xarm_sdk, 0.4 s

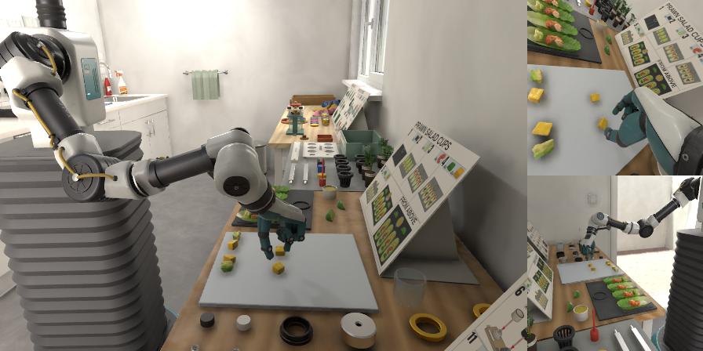R 577 -366 65, 0 0 -100, 78 62 0, 17, tips 15 24 124, 15 69 126, 6 43 74, -10 40 66, -21 39 60. Base. Camera 550 -981 434, 0 95 -32, 100 -1 -2
arm.set_servo_cartesian([577.2, -366.2, 64.9, -179.8, -0.2, 128.6])
arm.set_gripper_position(150)
arm.move_thumb(15.4, 24.2, 124.5)
arm.move_index(14.8, 69.3, 125.6)
arm.move_middle(6.2, 43.0, 73.6)
arm.move_ring(-9.6, 39.9, 65.9)
arm.move_little(-21.1, 39.4, 59.7)
base.move(0.0, 0.0, 0.0)

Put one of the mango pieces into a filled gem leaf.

arm.set_servo_cartesian([576.9, -365.8, 61.8, -179.8, -0.1, 128.5])
arm.set_gripper_position(148)
arm.move_thumb(15.3, 24.4, 124.4)
arm.move_index(14.7, 68.8, 125.5)
arm.move_middle(6.1, 43.3, 73.3)
arm.move_ring(-9.7, 39.8, 65.8)
arm.move_little(-21.7, 39.5, 59.3)
base.move(-0.1, -0.2, 0.0)
